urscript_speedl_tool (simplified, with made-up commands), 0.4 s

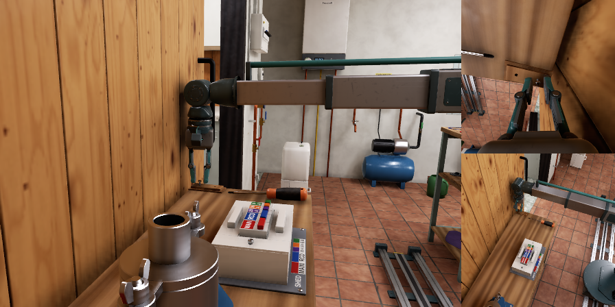R -80 275 978, 0 100 0, -100 0 -3, 21. Camera 309, 0 21 98, 100 -2 0

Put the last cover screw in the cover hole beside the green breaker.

speedl(in_tool([0.000, 0.000, 0.001, 0.00, 0.00, 0.00]), a=5)
rq_move(255)
